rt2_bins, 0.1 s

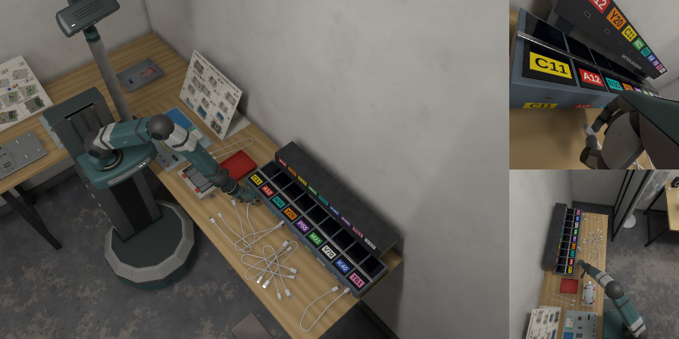R 515 412 28, 3 0 -100, 74 68 3, 2, tips 18 34 106, 18 57 108, 7 45 65. Base. Camera 1323 -140 1703, -46 34 -82, 63 78 -3

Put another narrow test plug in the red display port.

0 133 128 122 138 135 112 255 128 128 128 128 128 128 128 128 128 128 128 128
